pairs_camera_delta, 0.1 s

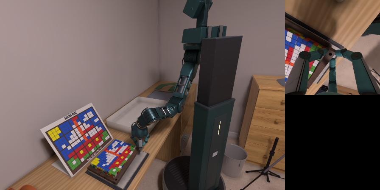R -10 297 839, 5 89 45, 88 17 -44, 22, tips 0 -24 153, 14 8 150, -15 8 151. Base. Camera 1443, -7 -92 -38

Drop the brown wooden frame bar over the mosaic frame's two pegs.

position x=+4 y=-3 z=+6 rotation rx=-0.3 ry=+0.0 rz=+0.1 grip=-14 thumb thumb_x=+0 thumb_y=+11 thumb_z=-4 index index_x=+0 index_y=-4 index_z=-1 middle middle_x=+0 middle_y=-5 middle_z=-1 | base forward=+0 left=+0 turn_left=+0.0
